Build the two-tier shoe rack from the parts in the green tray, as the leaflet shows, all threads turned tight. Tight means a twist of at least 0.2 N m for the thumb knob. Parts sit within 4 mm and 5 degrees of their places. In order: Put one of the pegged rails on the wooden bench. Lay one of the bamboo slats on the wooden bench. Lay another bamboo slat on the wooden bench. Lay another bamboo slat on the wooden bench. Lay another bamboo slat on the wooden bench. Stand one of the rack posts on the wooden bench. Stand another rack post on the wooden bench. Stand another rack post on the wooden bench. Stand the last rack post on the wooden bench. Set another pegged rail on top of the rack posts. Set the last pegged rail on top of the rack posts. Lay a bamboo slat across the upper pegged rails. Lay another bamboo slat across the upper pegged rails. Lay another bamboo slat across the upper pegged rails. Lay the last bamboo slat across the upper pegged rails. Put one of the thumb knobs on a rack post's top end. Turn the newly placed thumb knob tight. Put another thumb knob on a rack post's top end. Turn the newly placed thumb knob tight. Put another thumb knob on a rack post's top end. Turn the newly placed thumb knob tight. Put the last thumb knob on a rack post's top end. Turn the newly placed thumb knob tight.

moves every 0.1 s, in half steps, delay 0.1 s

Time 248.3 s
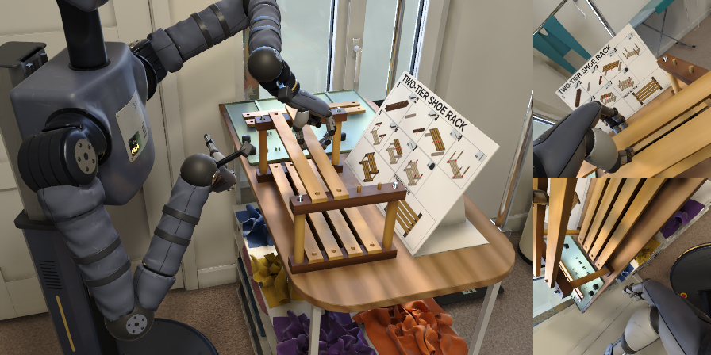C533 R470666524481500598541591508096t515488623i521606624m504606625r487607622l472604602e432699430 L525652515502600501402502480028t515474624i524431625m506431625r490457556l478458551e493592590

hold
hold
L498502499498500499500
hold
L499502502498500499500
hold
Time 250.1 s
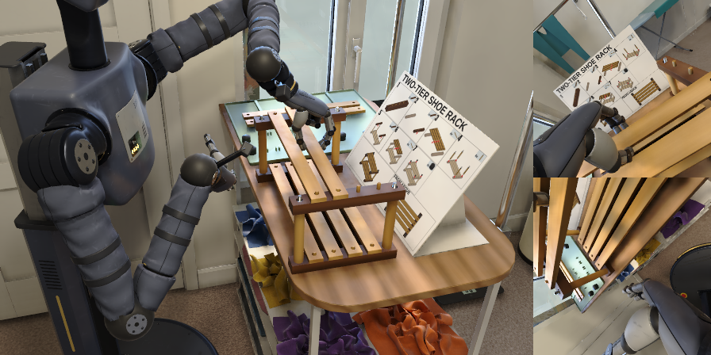C533 R470666524481500598541591508096t515488623i521606624m504606625r487607622l472604602e432699430 L525652516503600498402502481028t515474624i524431625m506431625r490457556l478458551e492593592

L504494501t500501500i500499500m500499500
L504496501t500502500i500497500m500498500
L504496501t500503500i500496500m500497500
L502494501i500497500m500497500
L500492500t500503500i500499500r500500503l500501501
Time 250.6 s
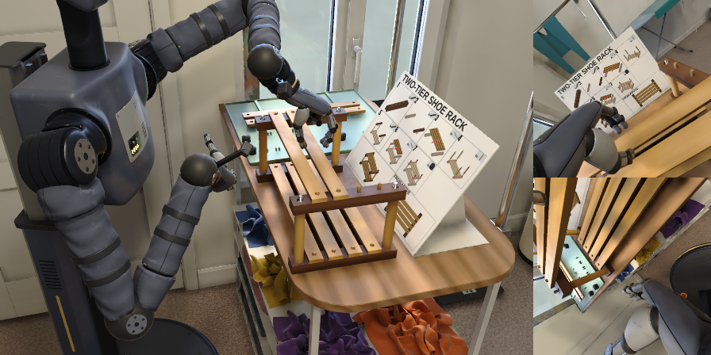C533 R470666524481500598541591508096t515488623i521606624m504606625r487607622l472604602e432699430 L525651516503600497402502481034t515477624i524427625m506428625r490457556l478458551e492593592

Lr500501504l501502505
Lr500502507l501502504
Ll500500504
Lr500500503l500501504
L500496500r500500502l501501504
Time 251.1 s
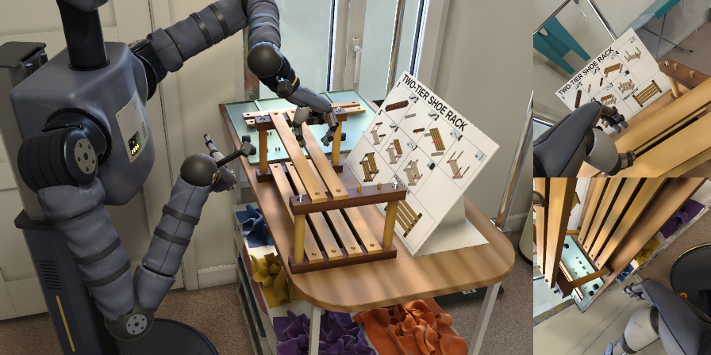C533 R470666524481500598541591508096t515488623i521606624m504606625r487607622l472604602e432699430 L525650516503600497402502481037t515479624i524427625m506427625r490459563l478460556e492592592

L499476502r500500502
L500454511500496500500
L499448540500486500500r500501501e475474526
L499456573499476502500r500501501
L499470596499470502500
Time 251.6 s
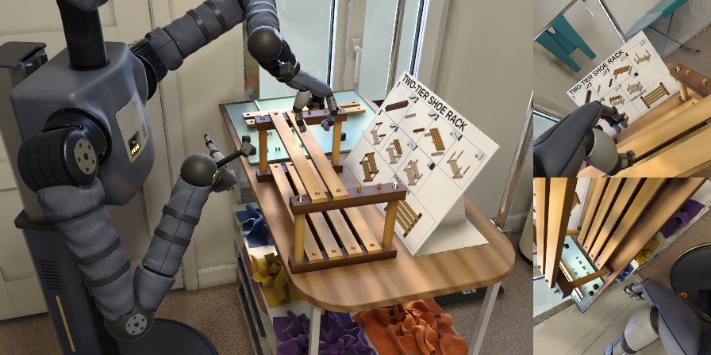C533 R470666524481500598541591508096t515488623i521606624m504606625r487607622l472604602e432699430 L526641521503600498404502474037t515479624i524427625m506427625r490459566l479461559e489589595

L499484605501468503500
L499496607502468501500e456512562
L498504604502468501500e455516560
L498510603502468501500e456524558
L498514604502466501500e458530552
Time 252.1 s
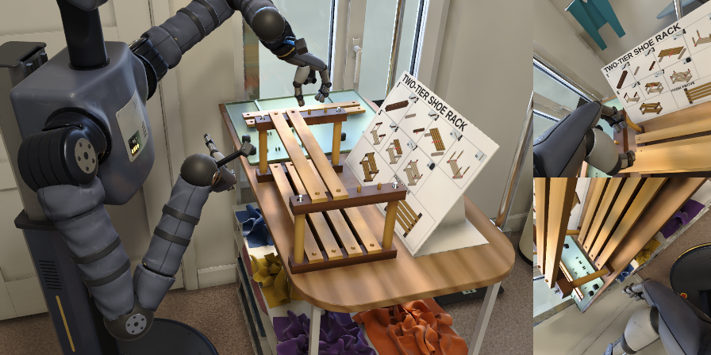C533 R470666524481500598541591508096t515488623i521606624m504606625r487607622l472604602e432698430 L525638550502600498415501447037t515479624i524427625m506427625r490460566l479461559e477591612

L499520605500466500500e454532551
L500528603499468502500e454534546
L499530601501468503500
L500532599502466501500
L500538599502466501500
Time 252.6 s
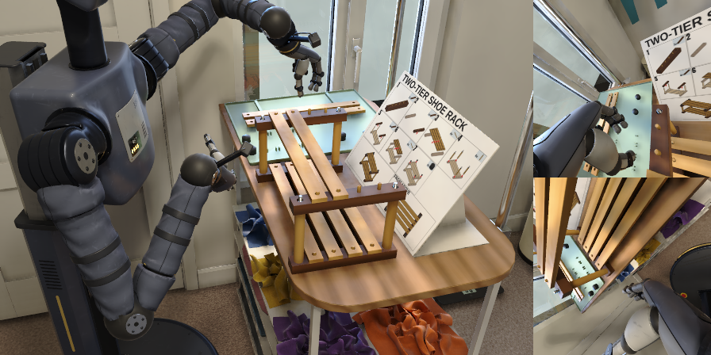C533 R470666524481500598541591508096t515488623i521606624m504606625r487607622l472604602e432699430 L525645578502600498436500424037t515479624i524427625m506427625r490460566l479461559e465600626

L500540599502468501500
L500540599502468501500
L500540597500466500500
L502540598500466500500e468518515
L502542598502466501500
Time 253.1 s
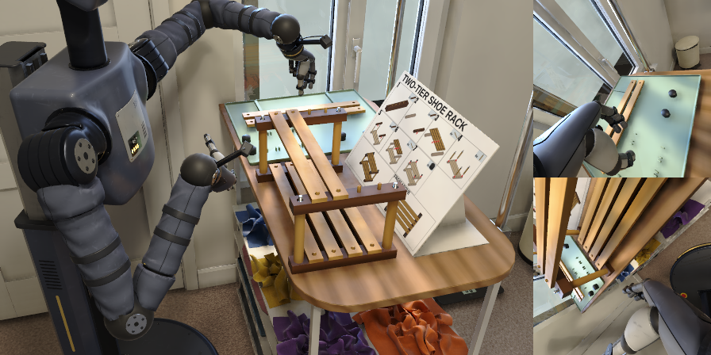C533 R470666524481500598541591508096t515488623i521606624m504606625r487607622l472604602e432699430 L525656604501600499462499407037t515479624i524427625m506427625r490460566l479461559e454610633

L503542596502466501500
L503542596502466501500
L503544596500468500500
L503544596500468500500
L502546593502466501500
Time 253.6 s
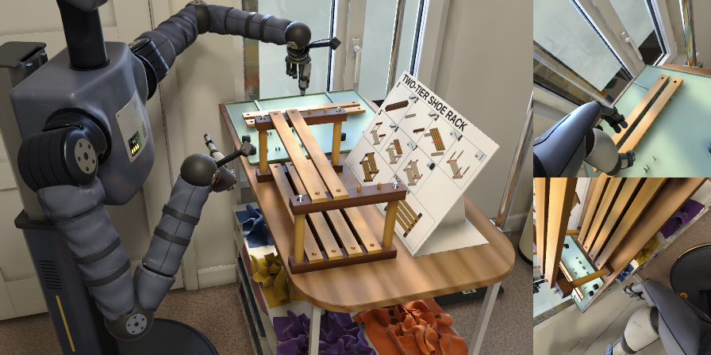C533 R470666524481500598541591508096t515488623i521606624m504606625r487607622l472604602e432699430 L526668631500600499492499400037t515479624i524427625m506427625r490460566l479461559e449615636

L504548588502468501500
L504548577503472499500
L503546563503476499500
L503544546500480500500e521498491
L502538529500486500500e518496492
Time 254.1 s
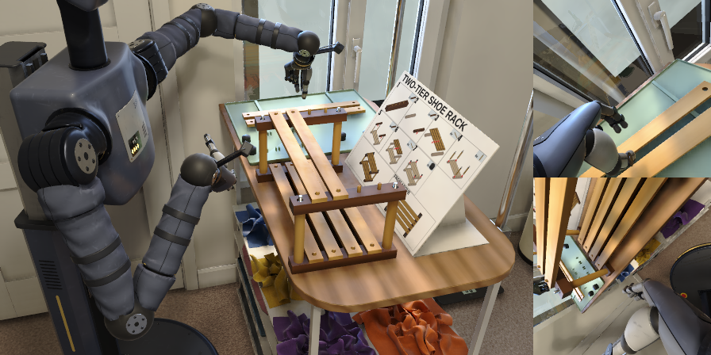C533 R470666524481500598541591508096t515488623i521606624m504606625r487607622l472604602e432699430 L527681652500600500519500402037t515479624i524427625m506427625r490460566l479461559e452617635

L501522513
hold
hold
hold
hold
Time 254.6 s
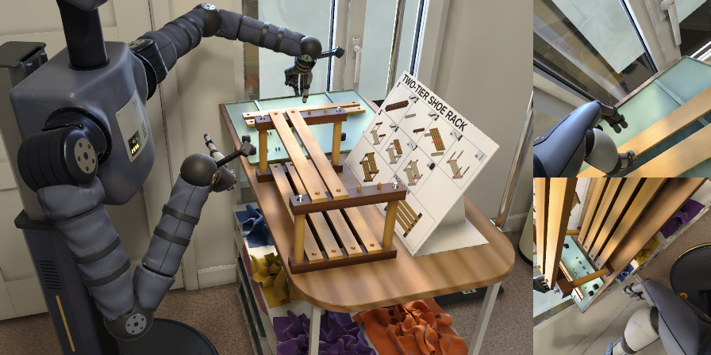C533 R470666524481500598541591508096t515488623i521606624m504606625r487607622l472604602e432698430 L527685654500600500523500403037t515479624i524427625m506427625r490460566l479461559e455616634

hold
L501500498
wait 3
L501518498500498500500
L501534498
L501540498
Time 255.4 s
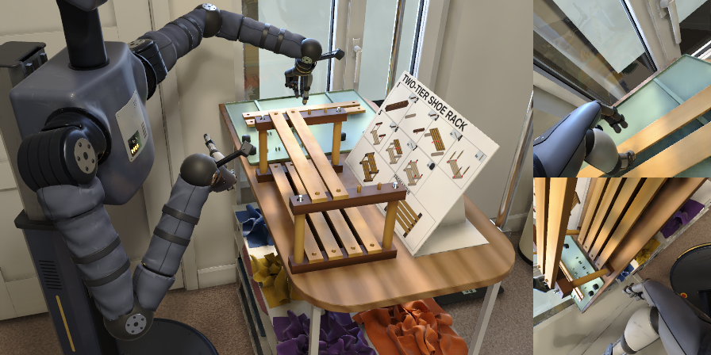C533 R470666524481500598541591508096t515488623i521606624m504606625r487607622l472604602e432698430 L527687654500600500524500403037t515479624i524427625m506427625r490460566l479461559e455617634

L500534500
L500528500
L500520500
L500512500
hold
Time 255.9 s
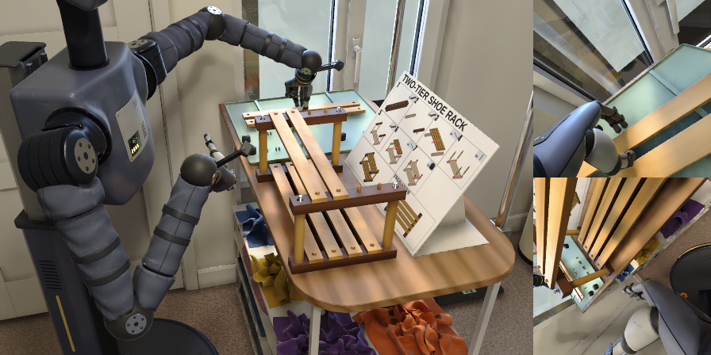C533 R470666524481500598541591508096t515488623i521606624m504606625r487607622l472604602e432698430 L527695654500600500524500403037t515479624i524427625m506427625r490460566l479461559e458618633

hold
Lt500496500i500504500m500504500
Lt500495500m500505500
Lt500495500i500504500m500505500
Lt500495500i500504500m500505500
Lt500501500i500505500m501500500
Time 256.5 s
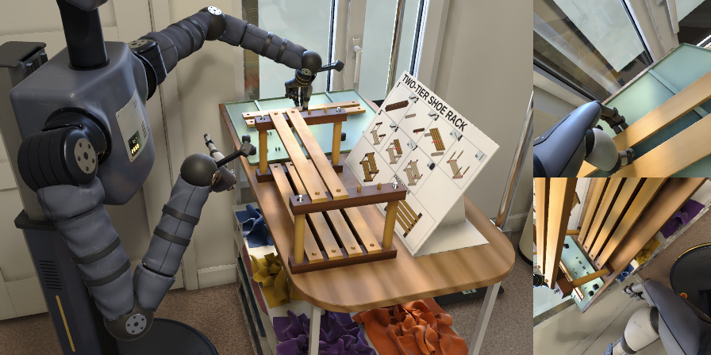C533 R470666524481500598541591508096t515488623i521606624m504606625r487607622l472604602e432698430 L527695654500600500524500403029t515476625i524431625m506431626r490460566l479461559e458619633

Lt500497499i500501500m500502499
Lt501492498i499501499m500503498r500500498l500499499
Lt501489498i499502499m500504499r500500497l501500497
L498498499m500504499r500500497l501500497
L498492499i500504499r500500497l501500497
L500484500t500492498m500505498r500500497
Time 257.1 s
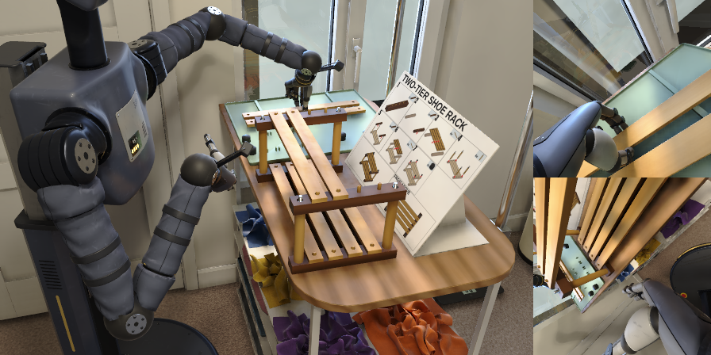C533 R470666524481500598541591508096t515488623i521606624m504606625r487607622l472604602e432698430 L527695654500600500524500403028t515474624i523431625m506431625r490460563l479461556e458619633

L501472498r500500497l500500498
L500464500
L500456500r500499497l500500498
L500454500
L498472499
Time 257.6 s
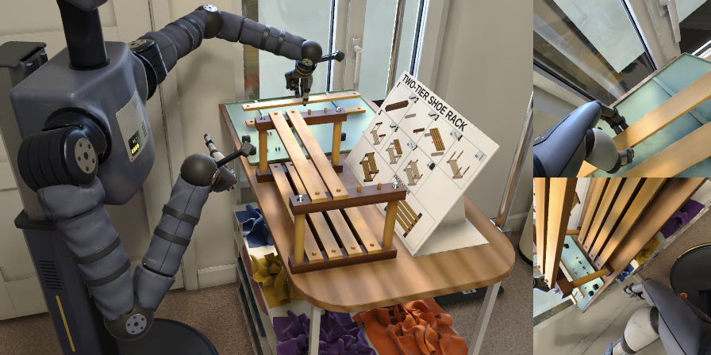C533 R470666524481500598541591508096t515488623i521606624m504606625r487607622l472604602e432698430 L527686654500600500524500403028t515475624i524432625m507432625r490460559l479461553e455617634

L498490499r500499498l500499499
hold
hold
L498482482500508500500r499499499l500499499
L498464463500516500500
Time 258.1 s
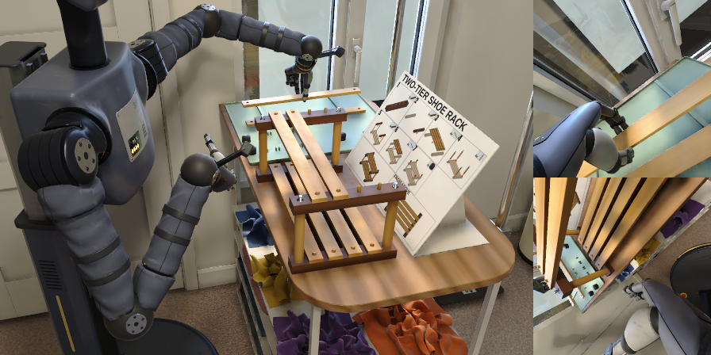C533 R470666524481500598541591508096t515488623i521606624m504606625r487607622l472604602e432698430 L527684654500600500524500403028t515475624i524432625m507432625r490459557l478460552e454617634

L493448441500522500500
L492444428500526500500
L491442419500530500500
L491442415500530500500
L491442413500530500500
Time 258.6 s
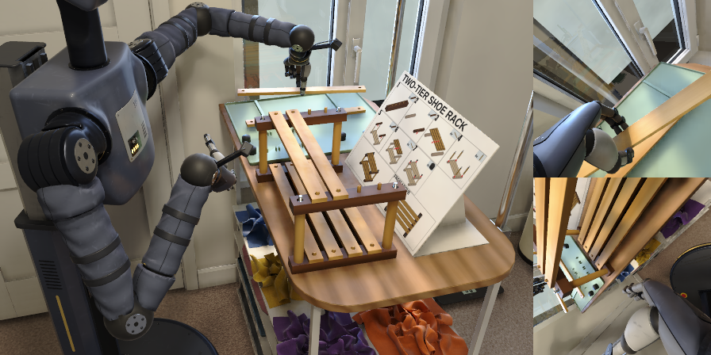C533 R470666524481500598541591508096t515488623i521606624m504606625r487607622l472604602e432698430 L525670636500600500500500400028t515475624i524432625m507432625r490458556l478459551e449616636

L494442412499530502500
L495446410499530502500e514476493
L495448408500530500500e521474489
L495448408500530500500
L496450406499532502500
